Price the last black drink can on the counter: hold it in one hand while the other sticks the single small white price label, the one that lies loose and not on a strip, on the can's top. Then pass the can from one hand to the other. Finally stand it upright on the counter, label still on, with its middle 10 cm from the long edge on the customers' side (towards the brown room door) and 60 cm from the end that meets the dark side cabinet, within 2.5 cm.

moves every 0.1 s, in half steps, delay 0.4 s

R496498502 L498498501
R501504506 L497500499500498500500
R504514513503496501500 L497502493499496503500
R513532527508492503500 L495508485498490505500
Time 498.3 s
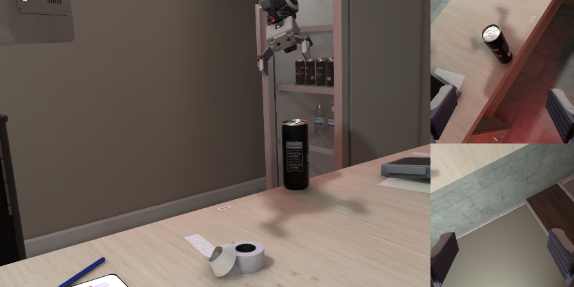C512 R476471391554573458583459538096e383389391 L540515534490564424414533539096e496420582

R522552541514488506500 L491514473495486509500
R530574557522486509500 L489518463494480510500
R535594572528484513500 L489522454493474512500
R536606583535482517500 L488524448494472514500
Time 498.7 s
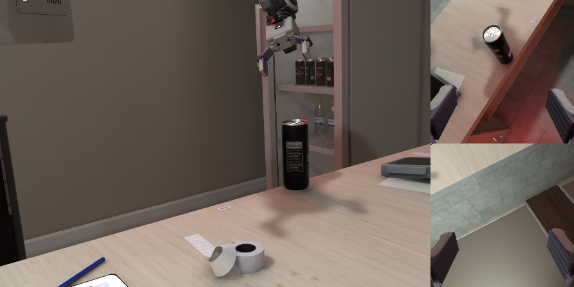C512 R477473393555574460583459538096e385389392 L540516532490563423413532538096e496420582

R534610588538482519500 L485524447492470515500
R528610591539484521500 L485524447492470515500
R523610593539486526500 L485524447492470515500
R521608594538488528500 L485524447492472515500
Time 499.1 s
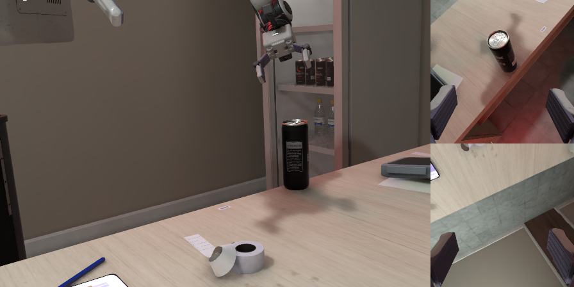C512 R483488403552582476582459539096e401385398 L539520524497560420407527524096e496421577

R521608594536488529500 L486526449494472514500
R517608594533488531500 L486524449494472514500
R514608593528486535500 L486524449494472514500
R511606592524486535500 L485522452494474514500
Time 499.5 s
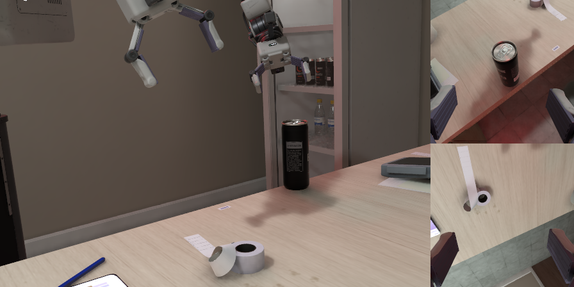C512 R489509420539592502585463538096e428388410 L536525514507557418402517503096e495424568

R510608590519486535500 L486520458493476512500
R513608587513484531500 L491514467494482510500
R514608584506482530500 L491508478496488506500
R515602577501482524500 L495504489497492504500
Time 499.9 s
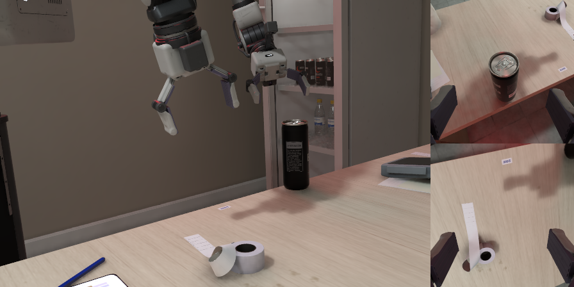C512 R493531438516596523589475538096e453402425 L534530503517555418401507484096e493428557

R513588565497484517500 L496500497
R513568549495486509500
R511546532495490503500
R506524517
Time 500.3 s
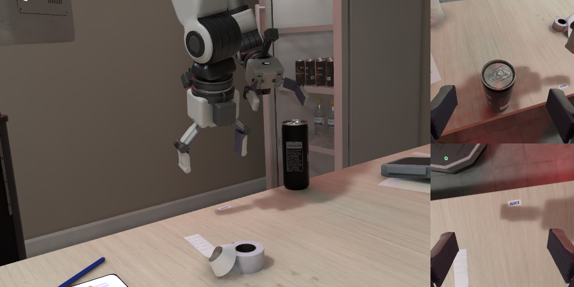C512 R496552454492595530588493547096e469424442 L533533497523553419404500473096e491431550

R503508505
R499500503
R498498501500500500500
hold
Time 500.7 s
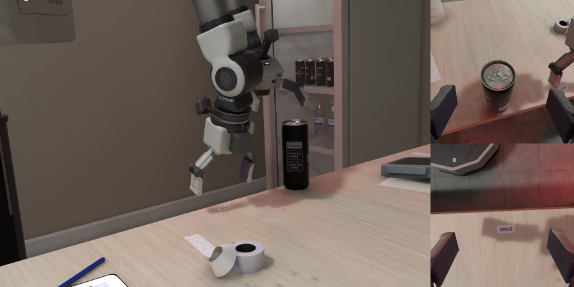C512 R499564463483595526584500554096e474441453 L533533497524553418404499472096e491431549

hold
hold
hold
hold
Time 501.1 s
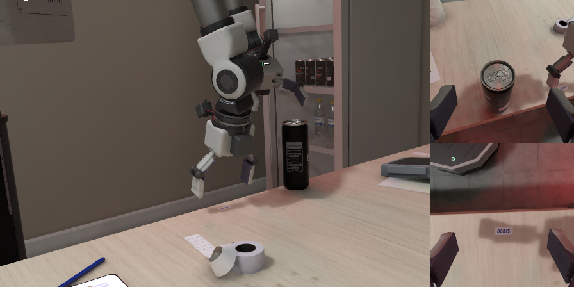C512 R499565463483595526584500554096e474442454 L533533497523553418404500472096e491431549

R496496502 L496496500
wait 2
L496498502
hold
L498502501
L500510500499500498500
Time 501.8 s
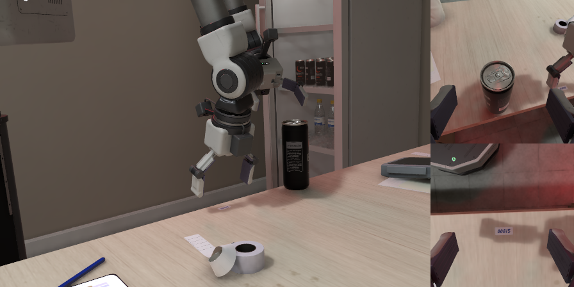C512 R499565463483595526584500554096e474441454 L532533497524553418404500472096e491431549

L501524497495500498500
L502544495491500495500
L505564493487500495500
L506576490484500494500
L508578489484500494500
L509572482487500495500
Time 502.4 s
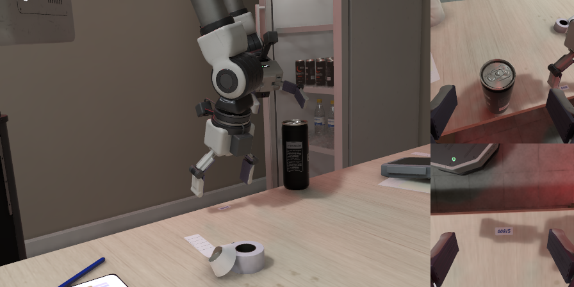C512 R499565463483595526584500554096e474442454 L533535496524552418404500472096e492433549

L509562473489500496500
L510546462492500497500
L510532457
L509518460
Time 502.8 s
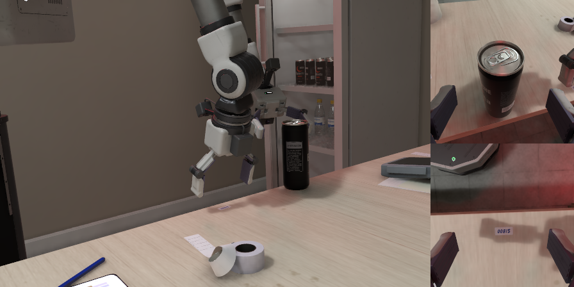C512 R499565463483595526584500554096e474441454 L534549494525543413404500473096e494451551

L506508471
L501502484
hold
L498498501
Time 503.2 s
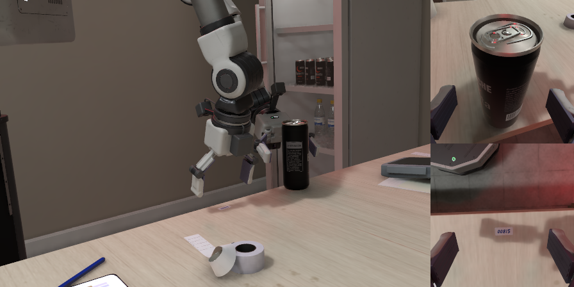C512 R499565463483595526584500554096e474441454 L537559488525538411404500473096e492467551

hold
L498496501499500498460
L498498501499500498460
L498498501500500500460
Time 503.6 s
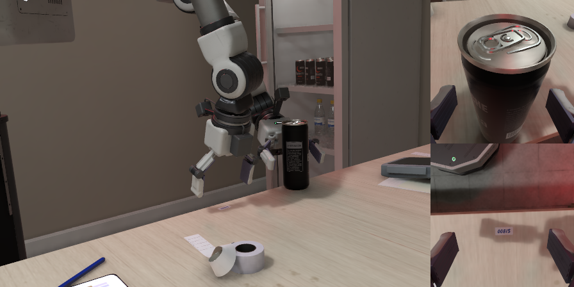C512 R499565463483595526584500554096e474441454 L538561484525538411404500473096e490470549

L498498501500500500462
hold
hold
hold
hold
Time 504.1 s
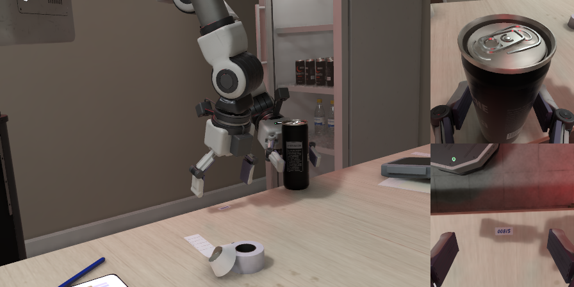C512 R499565463483595526584500554096e474442454 L538561484525538411404501473055e490471549

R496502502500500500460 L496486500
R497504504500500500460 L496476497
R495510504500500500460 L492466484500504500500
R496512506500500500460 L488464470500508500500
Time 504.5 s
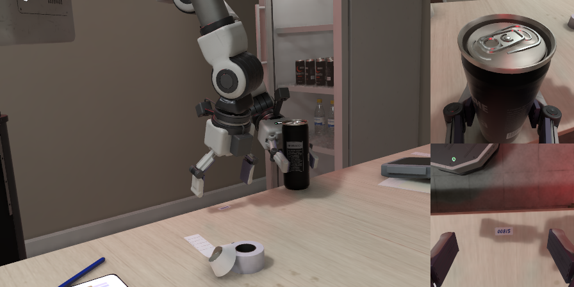C512 R499565463483595526584500554096e474442454 L538560484525538411404500473050e490471549

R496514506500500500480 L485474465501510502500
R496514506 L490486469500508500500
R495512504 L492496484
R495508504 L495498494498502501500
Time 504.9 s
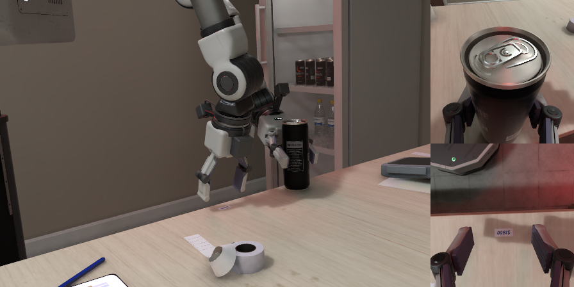C512 R499566463483595526584500554055e474443454 L538557483525537411404501473051e491467548

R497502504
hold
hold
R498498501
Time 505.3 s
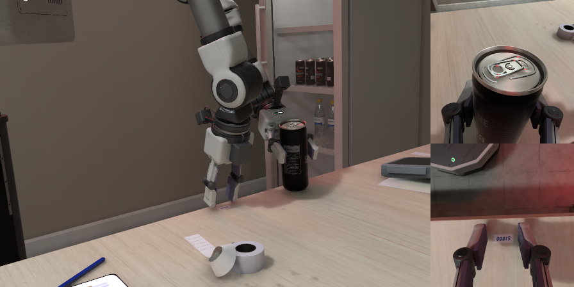C512 R498569464483595526584500554036e474445455 L536554477520538410402501478052e489465545

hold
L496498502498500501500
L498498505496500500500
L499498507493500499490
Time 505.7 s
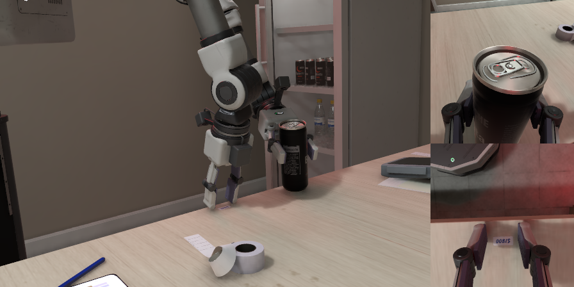C512 R498570465483595526584500554036e474446455 L536554477520537409402500479051e489466545

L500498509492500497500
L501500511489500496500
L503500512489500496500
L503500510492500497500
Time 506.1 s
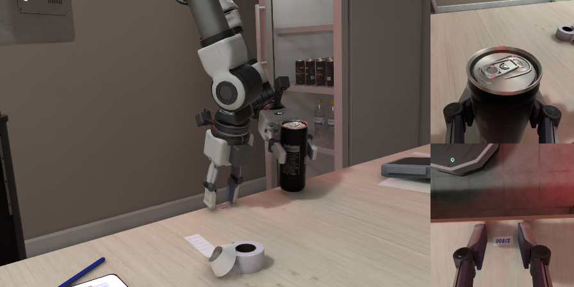C512 R498570465483595526584500554036e474446455 L536554477520536409402500479050e490466545

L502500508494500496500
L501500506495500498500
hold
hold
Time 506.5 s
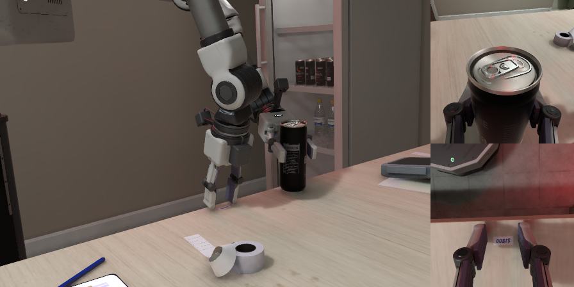C512 R498570465483595526584500554036e474446455 L536554478520529406402499479050e490470548

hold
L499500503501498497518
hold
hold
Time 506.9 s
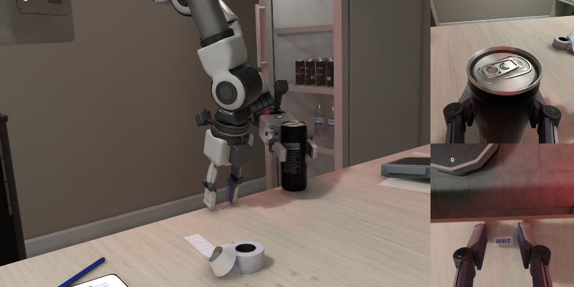C512 R498570465483595526584500554036e474446455 L537554479520525405402499479050e490472549

hold
L496500502503500501500
L497508504507500501500
L497516504510500502500
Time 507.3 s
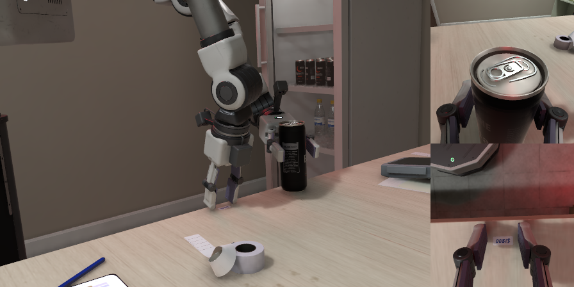C512 R498570465483595526584500554036e474446455 L537554480521525406402500479068e490472549

L498520505514500502500
L498522505514500502500
L499520507513500500500
L498514505509500500500
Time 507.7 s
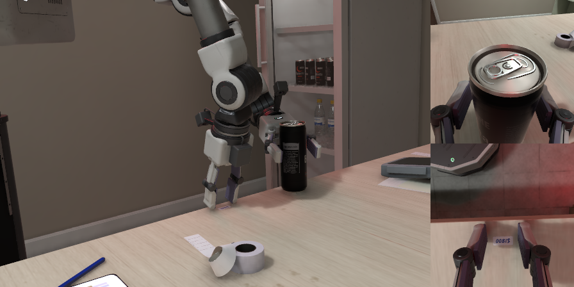C512 R498570465483595526584500554036e474446455 L537555480521527406402500479068e490472549

hold
hold
hold
L496498502500500500474
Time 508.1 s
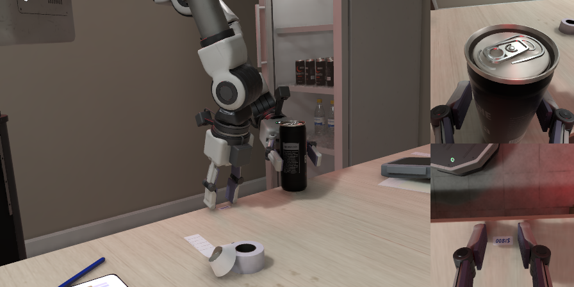C512 R498570465483595526584500554036e474446455 L537560481520536409402501479068e490472549

hold
hold
hold
hold
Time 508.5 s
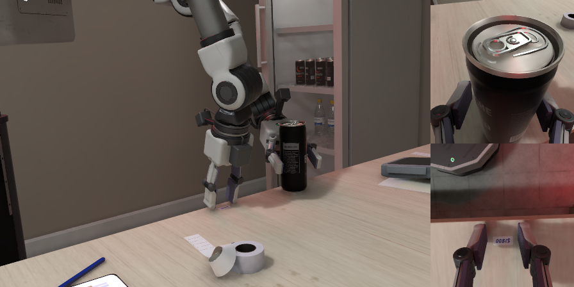C512 R498570465483595526584500554036e474446455 L537561481520537410402501479068e490472549

hold
hold
hold
L496488500
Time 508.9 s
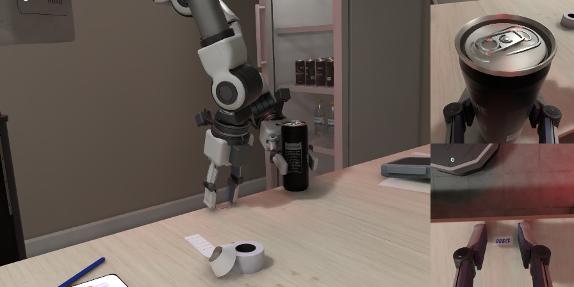C512 R498570465483595526584500554036e474446455 L537561481520538410402501479050e490472549

L495480498501500502500
L496466491
L492462484
L490468480
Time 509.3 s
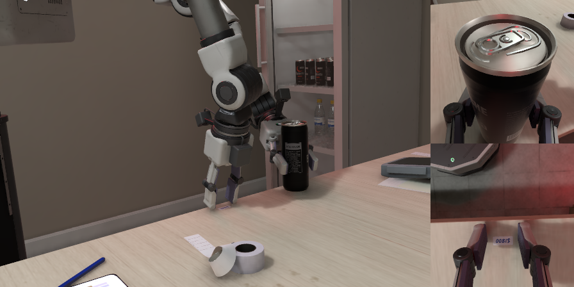C512 R498570465483595526584500554036e474446455 L537561481520538410402501479050e490472549

L490480480
hold
hold
L498496501
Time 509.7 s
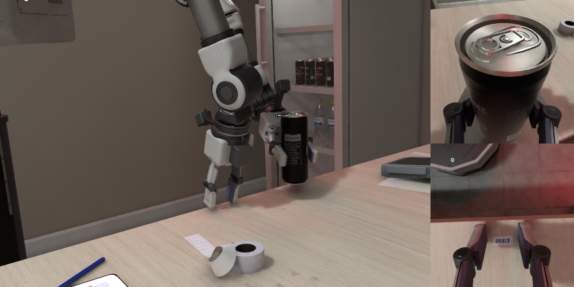C512 R498570465483595526584500554036e474446455 L537555479520538410402500479050e490467547

hold
hold
R498504501499500498500
R498510501
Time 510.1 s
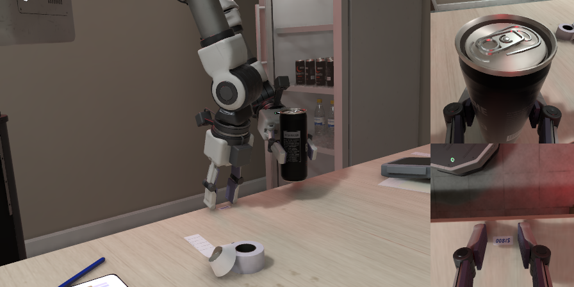C512 R498570465483595526584500554036e474446455 L536554477520538410402500479050e489465545

R498510501
R496510502
hold
hold
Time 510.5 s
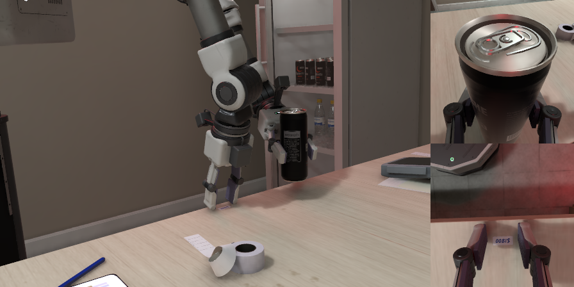C512 R498570465483595526584500554036e474446455 L536554476520538410402500479050e489465545

R498510501502500499490
R498510501502500499490
R498510501500500500490
R500512504499500498495
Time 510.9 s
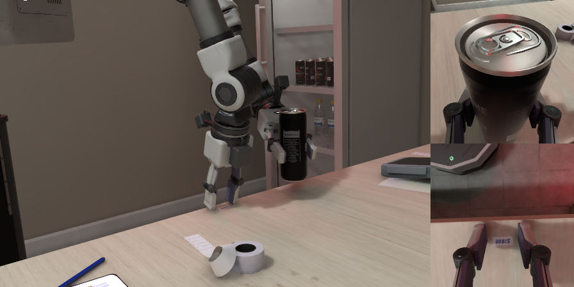C512 R498570465483595525584500554036e474447455 L536554477520538410402500479050e489465545

hold
hold
R496512502502500499500
hold
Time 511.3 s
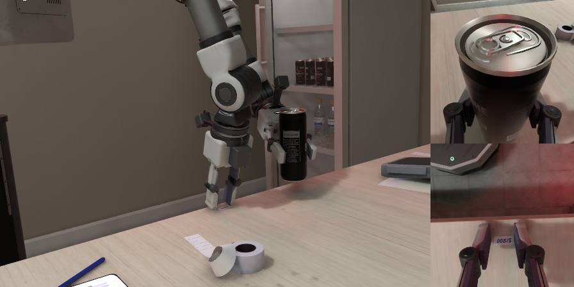C512 R498570464483595525584500554025e474447455 L536554477520538410402500479050e489465545

hold
R498500501500500500500
hold
hold
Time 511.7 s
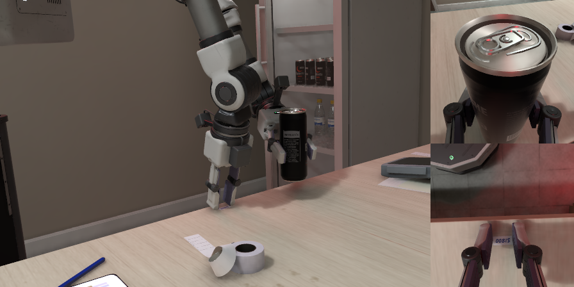C512 R498570464484595525584500554023e474447455 L536554477520538410402500479050e489465545

hold
hold
R496498502
hold
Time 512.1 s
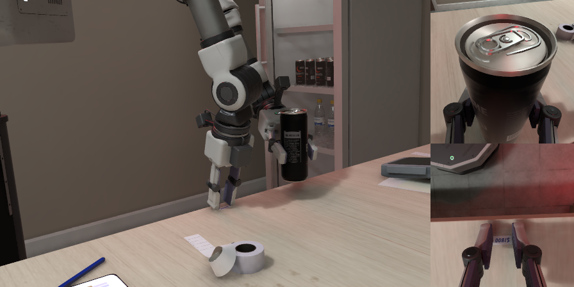C512 R499570464483595525584500554023e474446455 L536554477520538410402500479050e489465545

hold
hold
R496504502500500500510
R497510504
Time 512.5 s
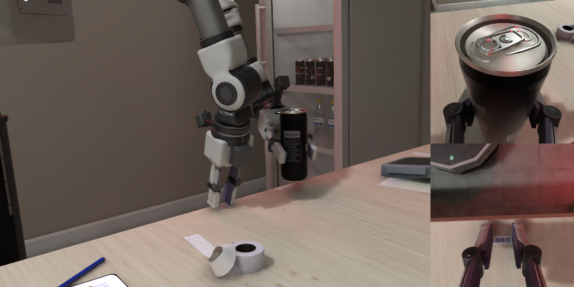C512 R498570464484595525584500554022e474446455 L536554477520538410402500479050e489465545

R497516504
R497518504501500502500
hold
R496518502501500502497
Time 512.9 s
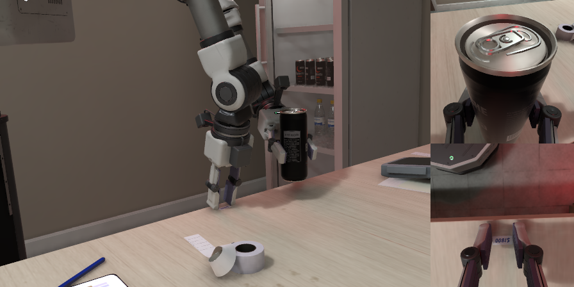C512 R498570464484595525584500554031e474446455 L536554477520538410402500479050e489465545

R496518502500500500508
R495518503500500500510
hold
R496516502502500499490
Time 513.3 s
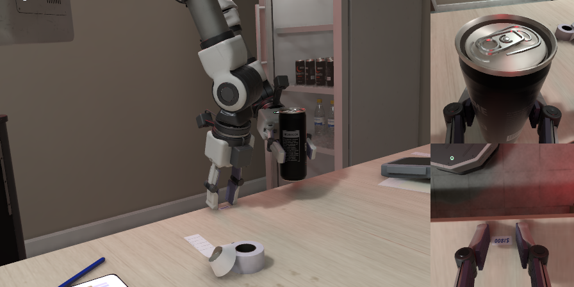C512 R499570465483595525584501554032e474447455 L536554477520538410402500479050e489465545

hold
hold
hold
R496518502
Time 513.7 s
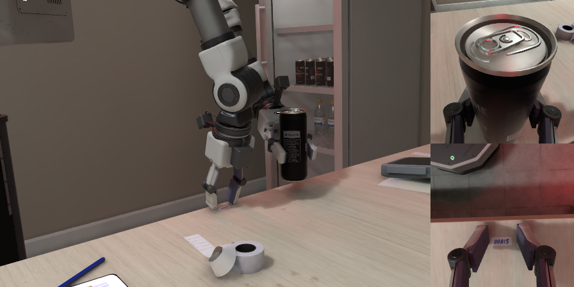C512 R499571465483595525584501555041e474448455 L536554477520538410402500479050e489466545

R496516502
R496506502500500500500
R496498502
R495496503501500502500
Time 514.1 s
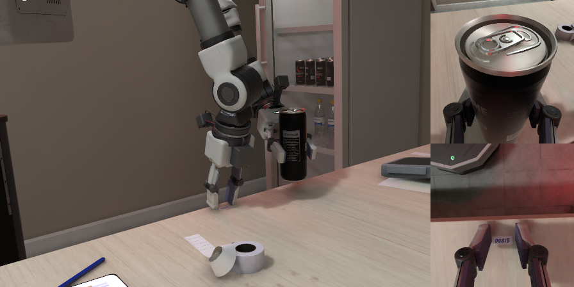C512 R499570464483595525584501554032e474447455 L536554477520538410402500479050e489465545

hold
R496500502
R496504502
L496498502
